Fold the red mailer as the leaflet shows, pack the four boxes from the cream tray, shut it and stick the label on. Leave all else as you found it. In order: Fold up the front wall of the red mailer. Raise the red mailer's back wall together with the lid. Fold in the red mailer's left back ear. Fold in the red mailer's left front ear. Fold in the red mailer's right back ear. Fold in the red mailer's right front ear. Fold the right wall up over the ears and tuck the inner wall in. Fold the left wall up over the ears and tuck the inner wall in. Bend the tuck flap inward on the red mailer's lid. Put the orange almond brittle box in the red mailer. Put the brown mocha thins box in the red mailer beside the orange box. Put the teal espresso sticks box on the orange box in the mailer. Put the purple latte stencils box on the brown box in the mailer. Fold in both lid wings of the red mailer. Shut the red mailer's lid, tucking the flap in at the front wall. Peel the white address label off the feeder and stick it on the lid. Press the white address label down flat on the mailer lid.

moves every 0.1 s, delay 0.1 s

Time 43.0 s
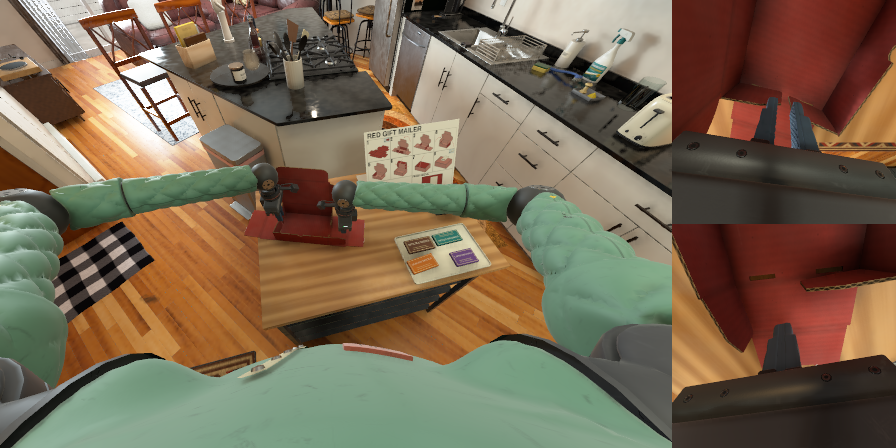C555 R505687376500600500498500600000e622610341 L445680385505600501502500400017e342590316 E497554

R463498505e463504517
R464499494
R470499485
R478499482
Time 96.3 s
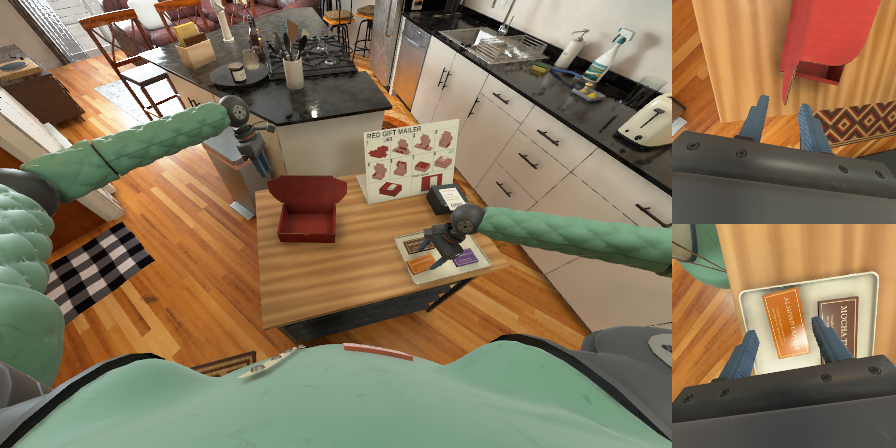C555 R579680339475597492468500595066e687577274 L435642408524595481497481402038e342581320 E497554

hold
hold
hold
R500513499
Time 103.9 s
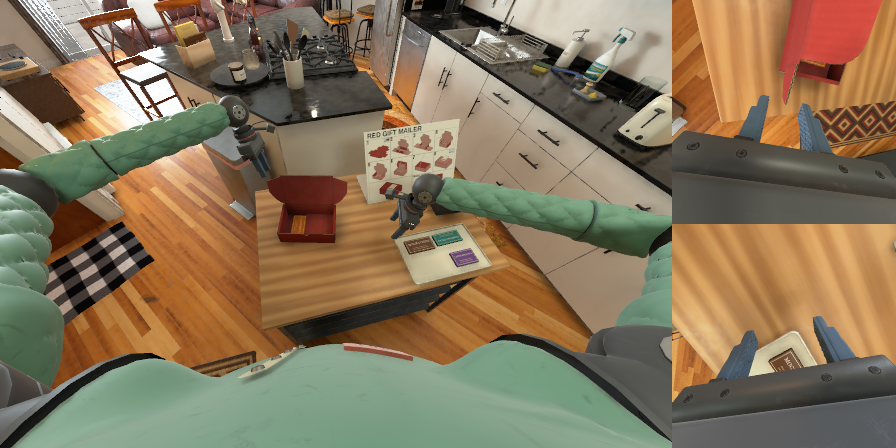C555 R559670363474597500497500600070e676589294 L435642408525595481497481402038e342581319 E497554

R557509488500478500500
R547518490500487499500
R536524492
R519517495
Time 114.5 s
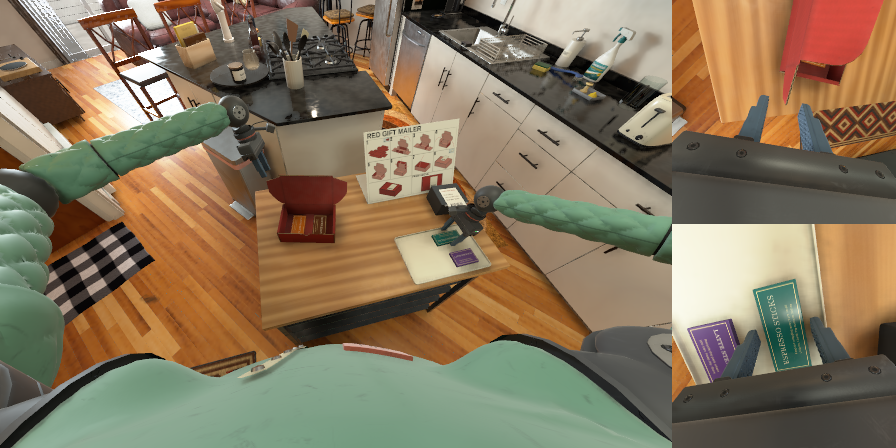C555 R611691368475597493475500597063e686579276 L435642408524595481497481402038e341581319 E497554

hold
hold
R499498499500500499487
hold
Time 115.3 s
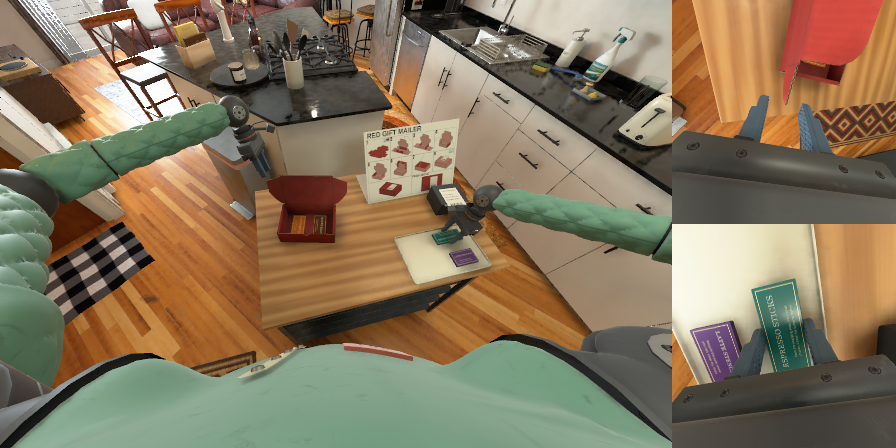C555 R609687368475597493475501597048e686579276 L435642408524595481497481402038e341581319 E497554

R469453501500503500500
R454462504500509500500e493502520
R442477505500516501500
R431489507500522500500
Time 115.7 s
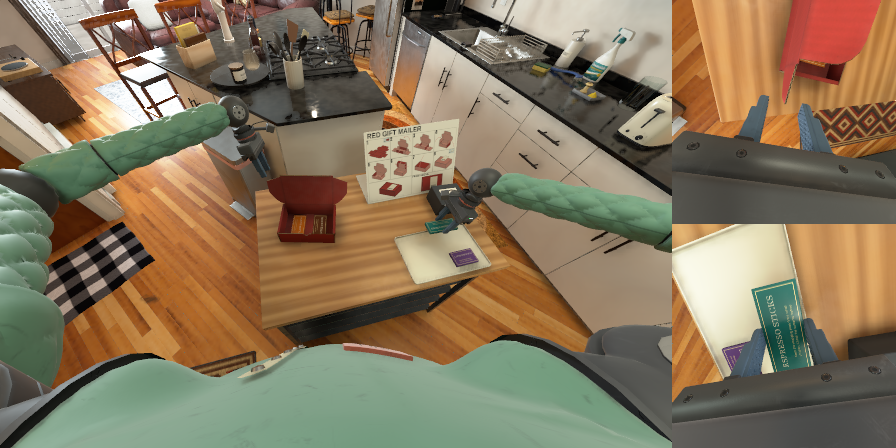C555 R595671369475597496484500599048e686576278 L435642408525595481497481402038e341581320 E497554

R423495508500527500500
R420498508500529500500
R421498507500530501500
R422498507500529501500e460538547
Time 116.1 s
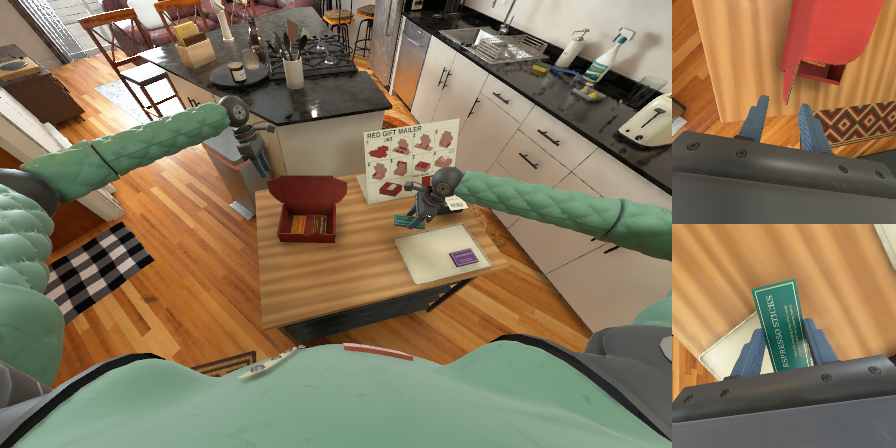C555 R560670373475597506527501596048e674591296 L435642408524595481497481402038e342581319 E497554

R422499507500529500500
R424499508501529500500
R423499507501530500500
R424499507500530500500e434541545
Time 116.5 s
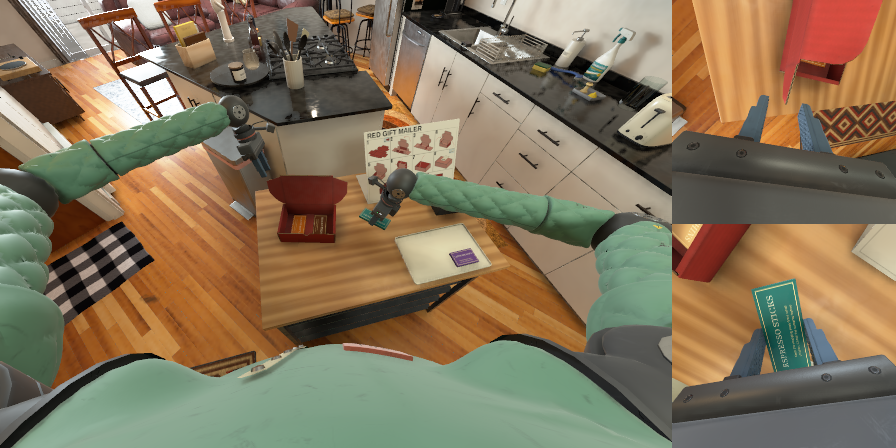C555 R532670376479597515560500580048e660603310 L436642408525595481497481402038e342580319 E497554

R423499507500530500500e427539543
R422498507500530500500e421538540
R424499506501529500500e418536534
R426499506501529500500e416532529
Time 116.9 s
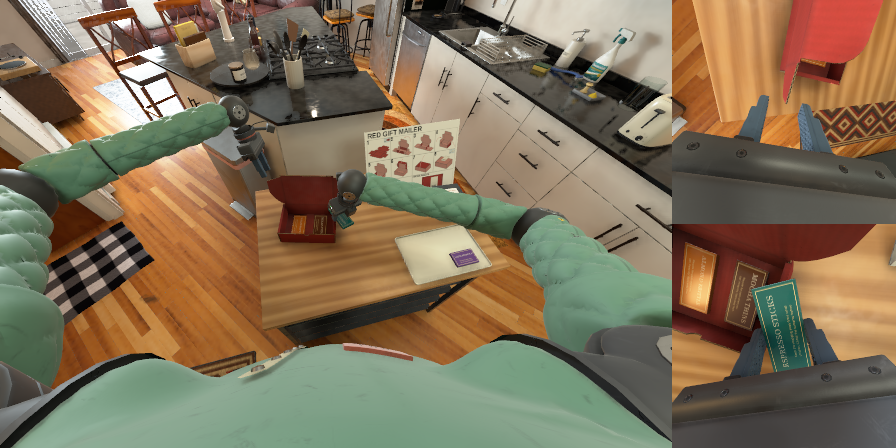C555 R501670379488597522588501547048e632619327 L436642407525595481497481402038e342580319 E497554

R425498506501529500500e411529524
R426498506500529500500e410524518
R431499505500527500500e414519513
R456498502501517500500e444510507
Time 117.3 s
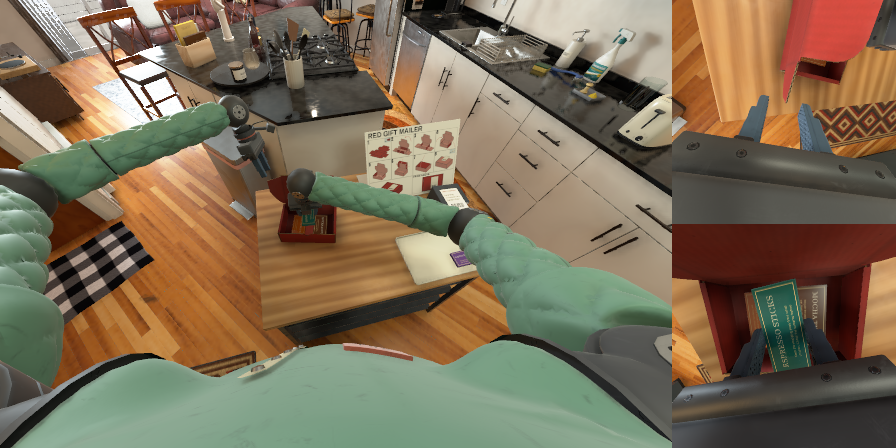C555 R469670382498597525600500507048e597631337 L436642407525595481497481402038e343581319 E497554

R485499500501506501500
hold
hold
R503498499500500500500
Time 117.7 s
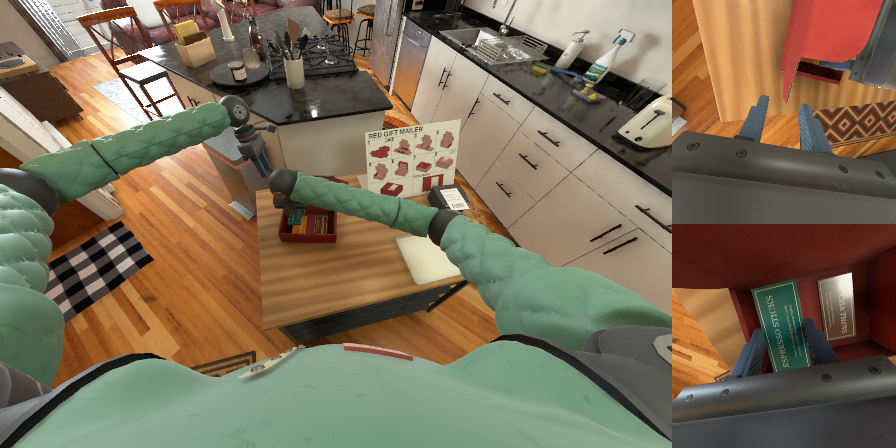C555 R462670383500597526600501497048e584634338 L437642407525595481497481402038e344580319 E497554

hold
R500508499
R500524499
R501536499
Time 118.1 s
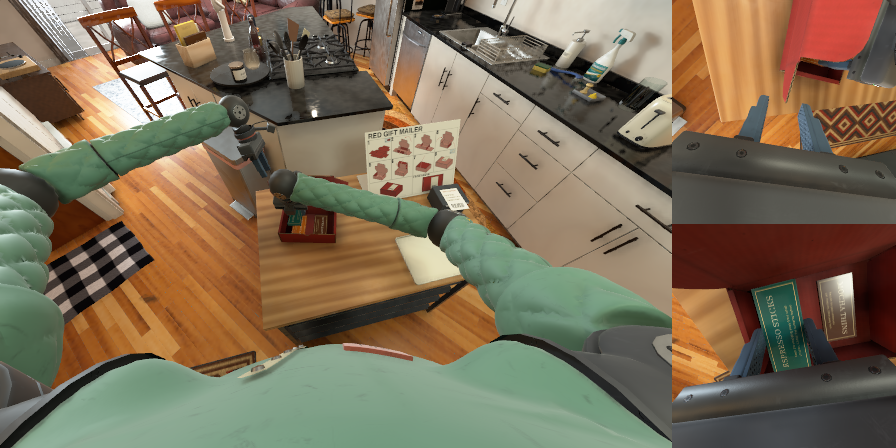C555 R462673383501597526600500497048e583635338 L436642407525595481497481402038e343580319 E497554

R502537500e497510492
R502530499e497507495
R501522499
R500512499500500500510
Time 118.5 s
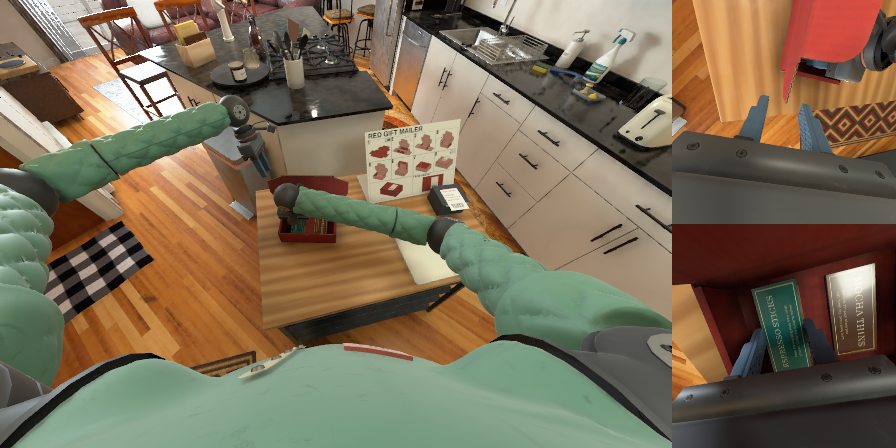C555 R462687383501597526600500497048e583639335 L436642407525595481497481402038e343580319 E497554

R501504499
R501499499500500500514
hold
R501489499
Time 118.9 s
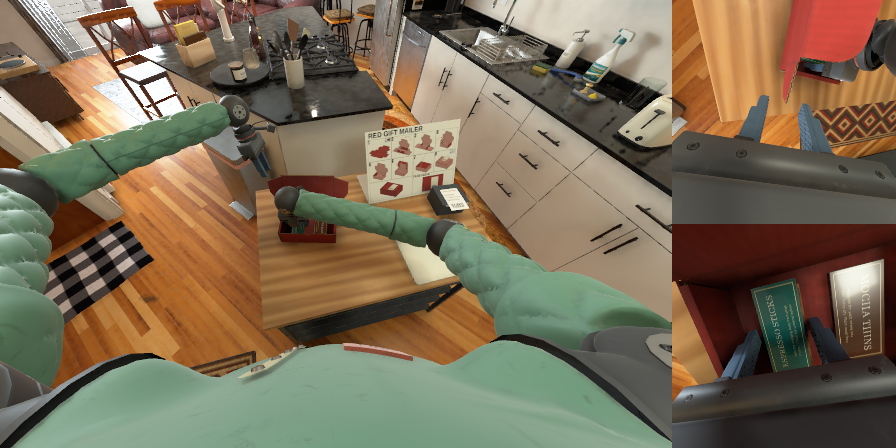C555 R462689383501597525600500497062e583640334 L436642407525595481497481402038e343580319 E497554

R501473499
R505459498501498500500
R513455497500496500500e512483512
R531465492500490500500e533482507
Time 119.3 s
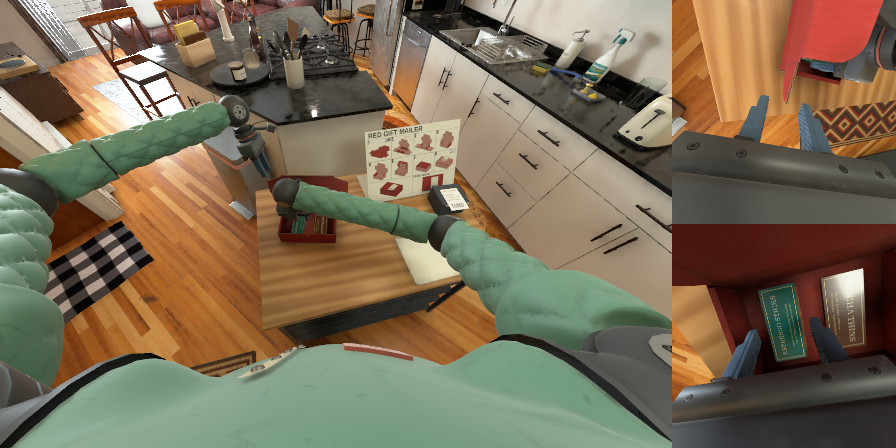C555 R463678383500597526600500499062e584638335 L436642407525595481497481402038e343580319 E497554

R553481488500482500500e558482496
R570495484500476500503e576482486
R574499483499474500500e580478480
R574499482499474500500e578474476
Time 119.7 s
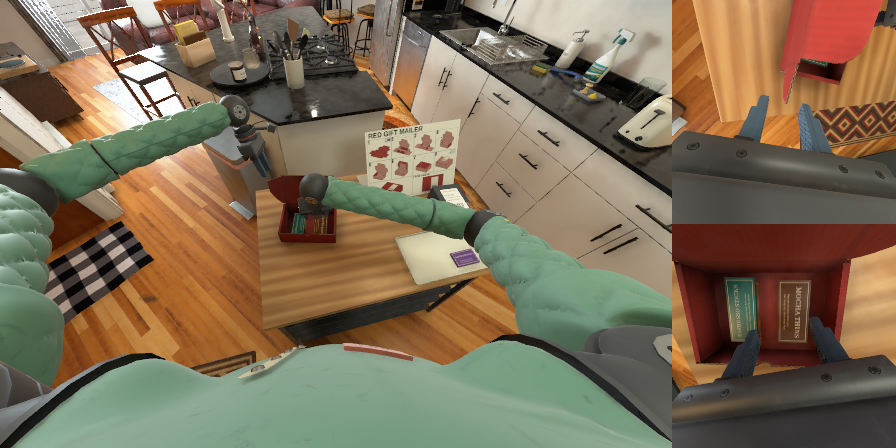C555 R485671378493596525597500525062e607630334 L437642407525595481497481402038e343580319 E497554

R572498483500474500500e576470472
R572499482500474500500e574467467
R573499482499474500500e570463464
R575499482499474500500
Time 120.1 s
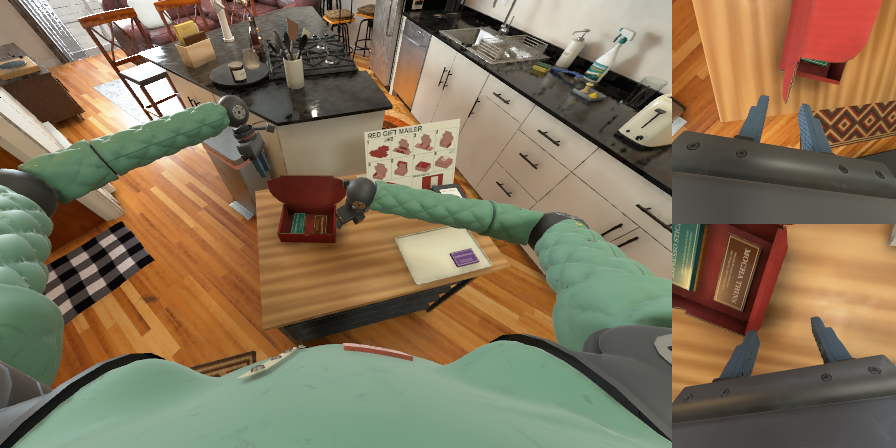C555 R514671371485596521581500559065e639618322 L436642407525595481497481402038e342580319 E497554

R574499483500474500503
R574499482500474500500
R572499482499475500500
R573499482499475500500
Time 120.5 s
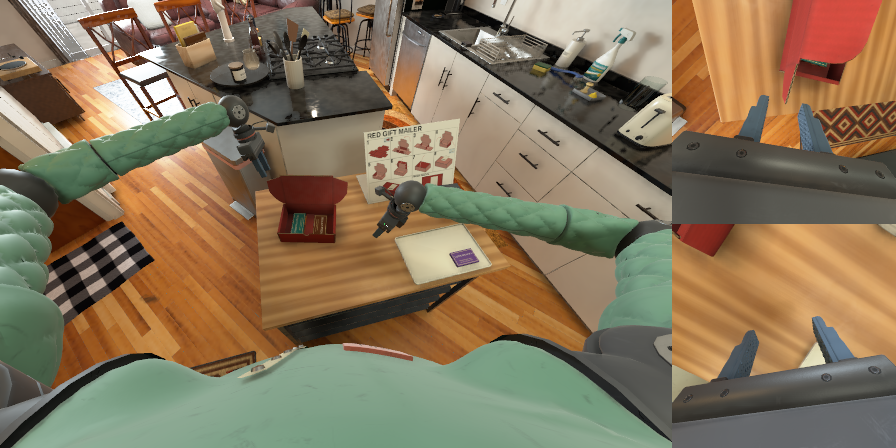C555 R544671364478597514554500584068e666600304 L435642408525595481497481402038e342580319 E497554

R574498482500474500500e538455455
R573498482500474500500
R574498482500474500500
R573498482500474500503
